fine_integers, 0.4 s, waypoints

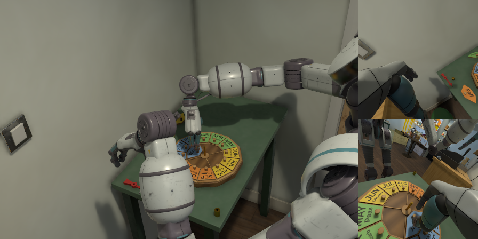R 684 -212 79, -5 0 -100, -40 91 2, 10, tips 22 36 154, 24 80 155, 8 54 93. L 673 188 315, 0 0 -100, -100 0 0, 119, tips 21 14 152, 30 -130 154, 6 -130 154. Base. Camera 45 870 1205, 43 -66 -62, -86 -50 -8
68424,-21153,7852,6412,-30301,-145,1017,2158,3642,15355,2360,7981,15472,826,5418,9295,67320,18826,31462,22211,-22213,-8,11900,2137,1351,15194,2994,-12959,15360,580,-13010,15448,0,0,0

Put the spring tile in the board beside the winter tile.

74470,-22742,8488,513,-31096,-155,1022,2142,3647,15357,2307,8013,15463,799,5439,9266,67357,18817,31482,22213,-22215,-1,11900,2135,1351,15194,2995,-12959,15360,581,-13010,15448,3,4,0
